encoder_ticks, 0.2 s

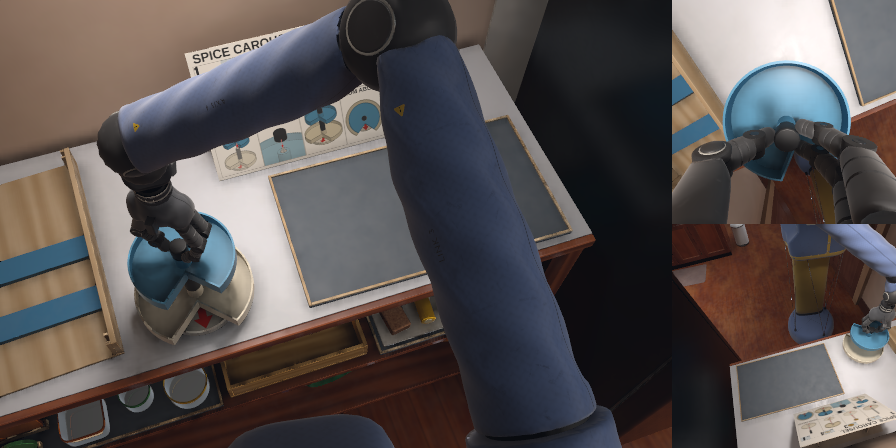R joints 115 -6 -129 92 -47 24 -62, 729 192 224, 0 1 -100, -33 -94 -1, 23, tips 0 -22 177, 15 24 178, -15 24 178. Torso joints 843. Base. Camera 74 -7 1339, 50 -7 -86, -15 -99 0
3361,1981,581,3097,1511,2316,1339,23,0,-22,177,15,24,178,-15,24,178,843,0,0,2048

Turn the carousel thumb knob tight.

3325,2004,635,3087,1436,2290,1618,9,0,-10,173,15,14,175,-15,14,175,843,0,0,2048
